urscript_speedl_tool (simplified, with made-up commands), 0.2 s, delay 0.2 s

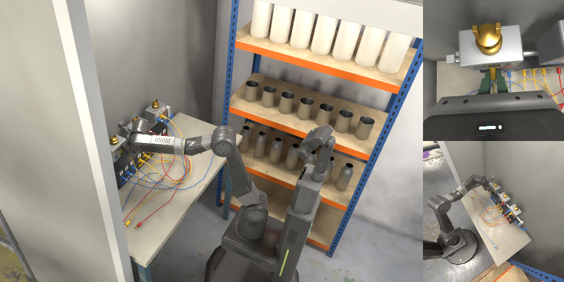R -359 1233 1307, -45 86 24, 48 0 88, 12. Base. Camera 2256, 3 66 75, 100 -4 0

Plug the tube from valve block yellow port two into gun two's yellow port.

speedl(in_tool([0.003, 0.000, 0.003, 0.00, 0.00, 0.00]), a=5)
rq_move(255)
set_base([0.000, 0.000, 0.00])
